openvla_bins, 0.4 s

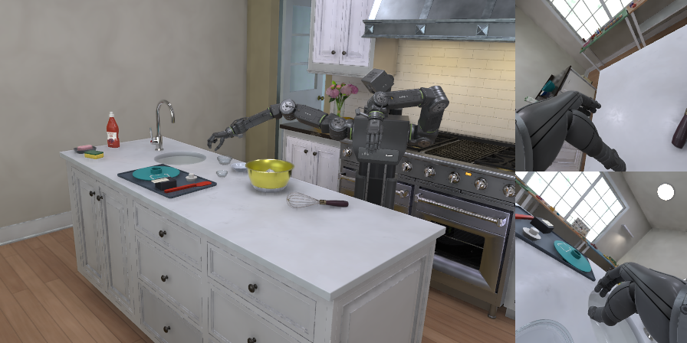R -249 -132 2536, -46 89 9, -81 -37 -46, 23, tips 13 21 104, 20 57 105, 6 57 105, -8 34 55, -18 33 50. L 453 -94 1839, -2 96 29, 28 -28 92, 81, tips 13 10 103, 18 -89 104, 3 -90 105, -11 -90 102, -24 -88 86. Base. Camera 711, 2 -96 -29

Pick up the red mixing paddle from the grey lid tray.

128 128 128 128 128 128 72 128 128 128 128 128 128 128 128 128 128 128 128 128 128 128 128 128 128 128 128 128 255 128 128 128 128 128 128 128 128 128 128 128 128 128 128 128 94 48 152
